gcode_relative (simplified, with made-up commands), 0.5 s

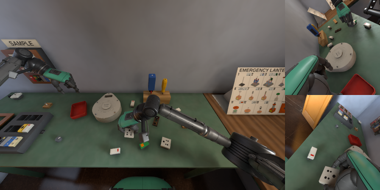R 342 68 84, 0 -2 -100, 12 99 -2, 26, tips 15 16 124, 15 70 125, 7 45 62, -10 42 56, -22 41 51. L 533 412 175, -1 -1 -100, -9 100 -1, 43, tips 15 -7 125, 15 -87 126, 6 -44 74, -10 -40 66, -22 -39 59. Base. Head 0 38. Camera 133 0 537, 72 0 -70, 0 -100 0

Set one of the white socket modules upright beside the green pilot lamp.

T1 G91 G1 X6.7 Y0.9 Z-15.6 A3.4 B32.6 C0.7 S10.5
T2 G91 G1 X0.0 Y0.0 Z0.0 A0.0 B0.0 C0.0 S43.3
